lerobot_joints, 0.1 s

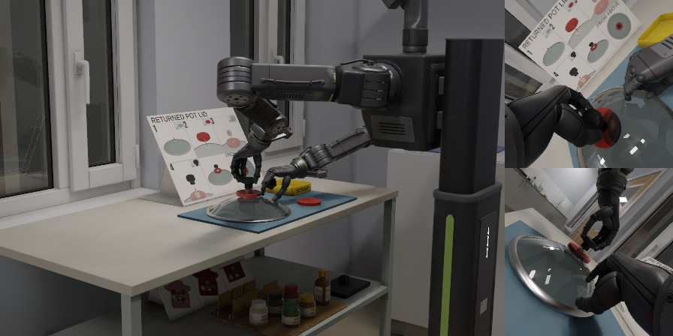R joints 56 36 -93 101 1 -10 59, 475 46 43, 25 47 -85, 40 75 53, 18, tips 12 18 104, 13 61 106, 5 36 63, -8 34 56, -18 33 50. L joints 97 47 -120 124 41 -60 88, 475 140 107, -2 0 -100, -99 13 2, 34, tips 13 -18 104, 18 -64 105, 3 -65 105, -10 -60 103, -23 -61 92. Torso joints 674. Base. Camera -732 1701 494, 60 -78 -18, -79 -61 0
{"right_j1.pos": 55.6, "right_j2.pos": 35.8, "right_j3.pos": -92.8, "right_j4.pos": 101.0, "right_j5.pos": 0.9, "right_j6.pos": -9.6, "right_j7.pos": 59.0, "right_grip.pos": 22, "right_thumb_x.pos": 12.5, "right_thumb_y.pos": 18.2, "right_thumb_z.pos": 104.3, "right_index_x.pos": 12.9, "right_index_y.pos": 60.6, "right_index_z.pos": 105.5, "right_middle_x.pos": 4.9, "right_middle_y.pos": 36.4, "right_middle_z.pos": 62.9, "right_ring_x.pos": -8.5, "right_ring_y.pos": 34.1, "right_ring_z.pos": 55.7, "right_little_x.pos": -17.8, "right_little_y.pos": 32.8, "right_little_z.pos": 50.0, "left_j1.pos": 97.2, "left_j2.pos": 47.2, "left_j3.pos": -119.6, "left_j4.pos": 123.9, "left_j5.pos": 40.9, "left_j6.pos": -60.2, "left_j7.pos": 88.2, "left_grip.pos": 43, "left_thumb_x.pos": 12.7, "left_thumb_y.pos": -17.5, "left_thumb_z.pos": 104.1, "left_index_x.pos": 18.0, "left_index_y.pos": -64.0, "left_index_z.pos": 105.1, "left_middle_x.pos": 2.8, "left_middle_y.pos": -64.8, "left_middle_z.pos": 104.9, "left_ring_x.pos": -10.4, "left_ring_y.pos": -59.8, "left_ring_z.pos": 102.6, "left_little_x.pos": -22.7, "left_little_y.pos": -61.1, "left_little_z.pos": 91.7, "t1.pos": 674.5, "forward.pos": 0.0, "left.pos": 0.0, "turn_left.pos": 0.0}

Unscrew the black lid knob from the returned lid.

{"right_j1.pos": 54.9, "right_j2.pos": 35.5, "right_j3.pos": -92.4, "right_j4.pos": 100.3, "right_j5.pos": 0.5, "right_j6.pos": -9.1, "right_j7.pos": 58.9, "right_grip.pos": 26, "right_thumb_x.pos": 13.6, "right_thumb_y.pos": 14.9, "right_thumb_z.pos": 105.1, "right_index_x.pos": 12.4, "right_index_y.pos": 60.6, "right_index_z.pos": 105.3, "right_middle_x.pos": 4.8, "right_middle_y.pos": 36.4, "right_middle_z.pos": 63.0, "right_ring_x.pos": -8.5, "right_ring_y.pos": 34.1, "right_ring_z.pos": 55.9, "right_little_x.pos": -17.6, "right_little_y.pos": 32.7, "right_little_z.pos": 50.3, "left_j1.pos": 100.0, "left_j2.pos": 36.9, "left_j3.pos": -122.6, "left_j4.pos": 121.8, "left_j5.pos": 46.6, "left_j6.pos": -75.5, "left_j7.pos": 116.9, "left_grip.pos": 24, "left_thumb_x.pos": 14.0, "left_thumb_y.pos": -34.4, "left_thumb_z.pos": 100.2, "left_index_x.pos": 17.0, "left_index_y.pos": -54.4, "left_index_z.pos": 103.3, "left_middle_x.pos": 3.1, "left_middle_y.pos": -60.0, "left_middle_z.pos": 103.8, "left_ring_x.pos": -10.4, "left_ring_y.pos": -59.7, "left_ring_z.pos": 102.6, "left_little_x.pos": -22.7, "left_little_y.pos": -61.3, "left_little_z.pos": 91.7, "t1.pos": 674.5, "forward.pos": -0.2, "left.pos": 0.2, "turn_left.pos": 0.0}
